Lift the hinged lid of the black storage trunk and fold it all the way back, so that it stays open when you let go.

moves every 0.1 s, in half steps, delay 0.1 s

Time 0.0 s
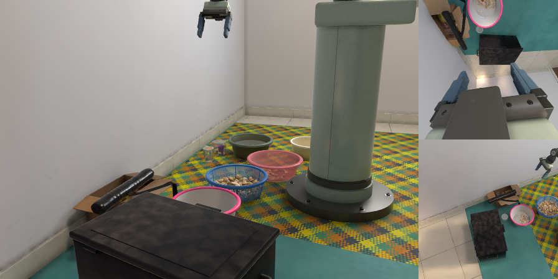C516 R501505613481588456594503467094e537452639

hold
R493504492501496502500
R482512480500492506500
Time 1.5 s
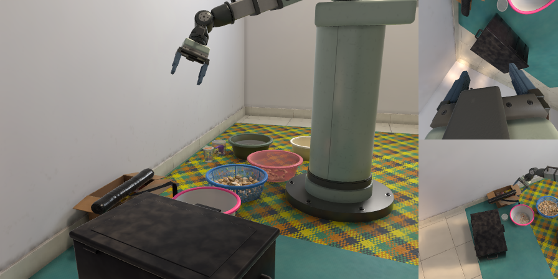C516 R477543568470581449587545521088e517489604

R507576431503480518500
R513576431505480517495
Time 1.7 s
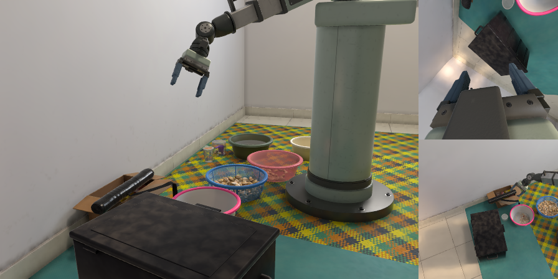C516 R478552560469579448581551528088e518497597

R519578432505480517500
R525578436505482517495
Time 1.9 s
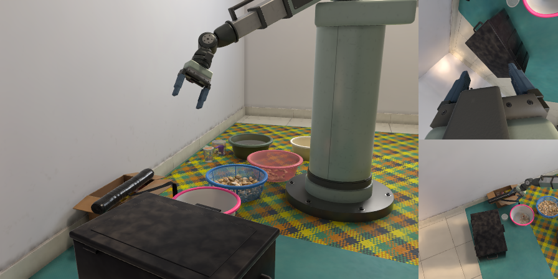C516 R480560552467578447575556536083e519505591

R529580437505482517500
R532580438505482515500
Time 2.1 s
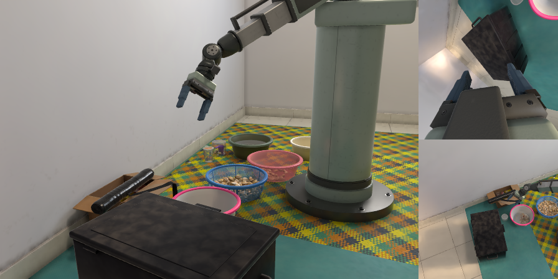C516 R483570545466577446568560542082e523513585

R532580440506482513500
R537580441506484513500
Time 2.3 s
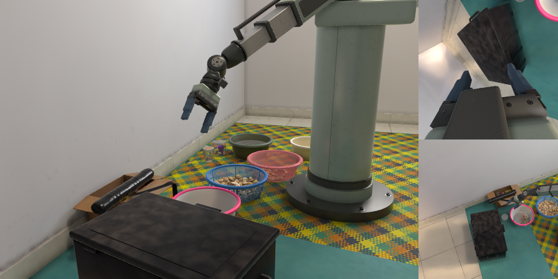C516 R486578539465576446562562548082e525521580

R539580442504484513500
R538580445504486513496
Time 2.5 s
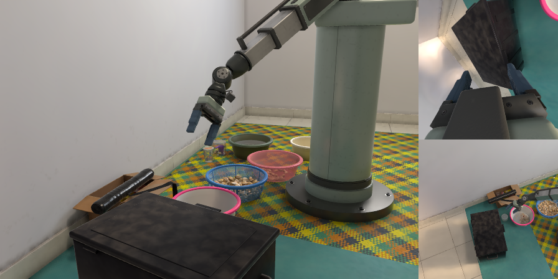C516 R491587532464575445556565552082e529530574

R535582444505488511500
R535584444505488511495
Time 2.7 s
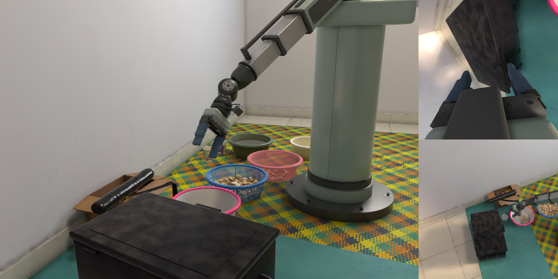C516 R494596526463575445550566556078e532538569

R529586443505488509500
R520586442504490507500
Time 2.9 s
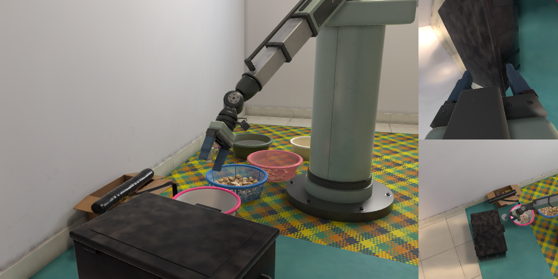C516 R498606520463574444545567559077e535547563

R508572450504492505500
R498550465
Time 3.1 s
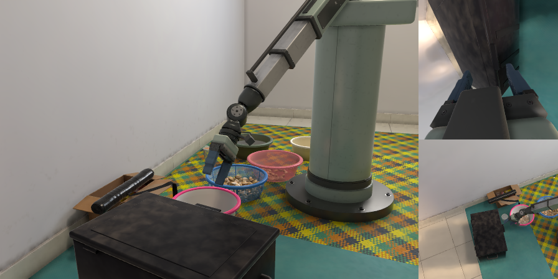C516 R499614514463574444542567562077e535555557

R494526481
R498510492
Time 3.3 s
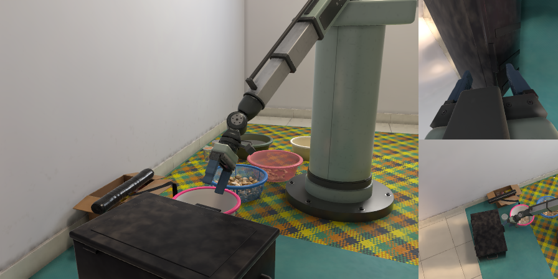C516 R498618511463574444541567562077e534559555

hold
hold
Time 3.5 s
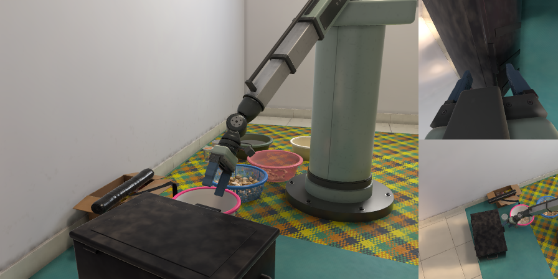C516 R498618511463574444541567562077e534559555

R499500498
R495512489
R488526481
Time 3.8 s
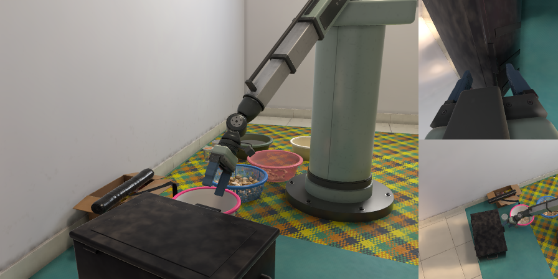C516 R498618511463574444541567562077e534560554

R481540472
R477546465500500500476
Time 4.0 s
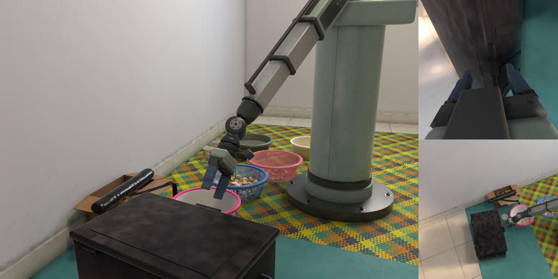C516 R496622508463575444541567562077e532564551

R478544467
R484536474
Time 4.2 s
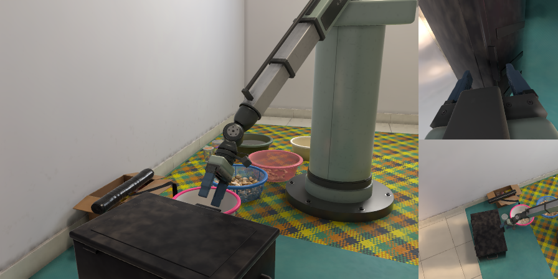C516 R494627504463574444541567562077e529569547

R490524482
R492516488
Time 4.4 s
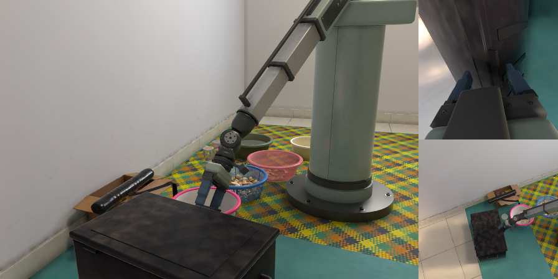C516 R492631502463574444541567562071e527572545

hold
hold
